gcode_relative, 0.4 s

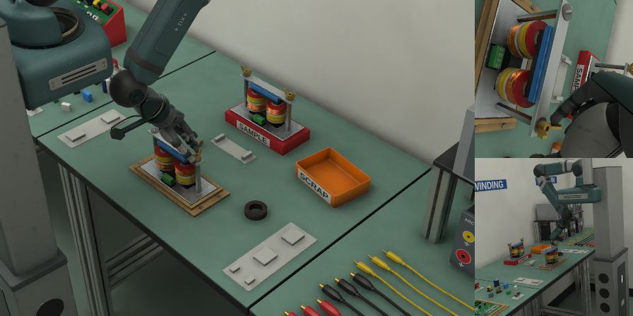R 320 -62 137, 25 -60 -76, 69 66 -30, 27, tips 15 19 124, 14 80 126, 6 43 74. Base. Camera -419 -1096 1136, 50 60 -62, 76 -65 -1

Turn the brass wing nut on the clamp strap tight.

G91 G1 X1.7 Y2.7 Z-1.1 A-0.2 B0.1 C0.9 S18.0
M100 (thumb) -0.2 8.0 1.2
M100 (index) 1.5 -10.1 0.0
